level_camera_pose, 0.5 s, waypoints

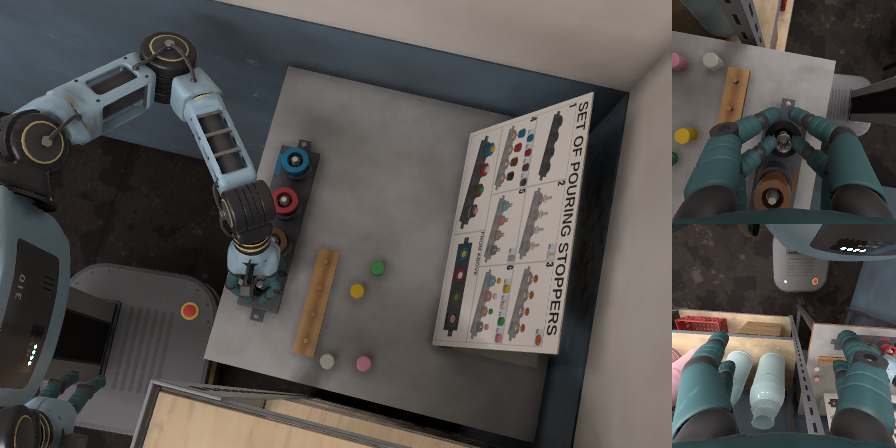R -350 947 -41, 0 100 0, 16 0 99, 112, tips 19 -66 131, 19 66 131, -19 66 131, -19 -66 131. L -144 1203 185, -3 90 -42, -100 0 7, 6, tips 19 12 130, 19 -11 130, -19 -16 131, -19 16 131. Base. Camera 1295, -1 97 24, 100 1 0
R412737240500600500516500599112t500500500i500500500m500500500r500500500 L464801296497590458400500507006t500500500i500500500m500500500r500500500 B500500500

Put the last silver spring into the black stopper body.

L464802296497590458400500507009t500503500i500498500m500502499r500498499
